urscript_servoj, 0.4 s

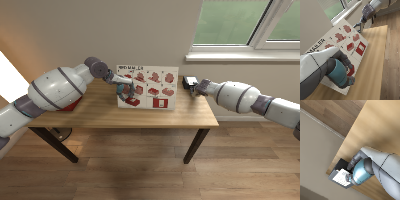R joints 94 46 -87 76 36 -38 -122, 991 -361 849, 100 -2 -8, -8 0 -100, 16, tips 22 41 153, 30 77 154, 6 77 154. L joints 84 46 -56 101 73 -67 2, 753 143 935, -7 -3 -100, -71 71 3, 31, tips 21 -32 153, 30 -83 154, 5 -83 154. Torso joints 448. Base. Head 0 43. Camera 215 0 1409, 73 0 -68, 0 -100 0
servoj([1.6406, 0.7951, -1.5201, 1.3262, 0.6359, -0.6625, -2.1308]) # right
rq_move(220) # right
set_thumb([0.022, 0.041, 0.153]) # right
set_index([0.030, 0.077, 0.154]) # right
set_middle([0.006, 0.077, 0.154]) # right
servoj([1.4626, 0.8053, -0.9852, 1.7646, 1.2670, -1.1694, 0.0417]) # left
rq_move(190) # left
set_thumb([0.021, -0.032, 0.153]) # left
set_index([0.030, -0.083, 0.154]) # left
set_middle([0.005, -0.083, 0.154]) # left
set_torso([0.448])
set_base([0.000, 0.000, 0.0000])
set_head([0.0000, 0.7506])

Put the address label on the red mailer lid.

servoj([1.6407, 0.7945, -1.5203, 1.3248, 0.6367, -0.6618, -2.1315]) # right
rq_move(236) # right
set_index([0.030, 0.071, 0.154]) # right
set_middle([0.006, 0.069, 0.154]) # right
servoj([1.4628, 0.8047, -0.9854, 1.7635, 1.2670, -1.1695, 0.0413]) # left
set_base([0.000, 0.000, -0.0001])
set_head([0.0007, 0.7516])
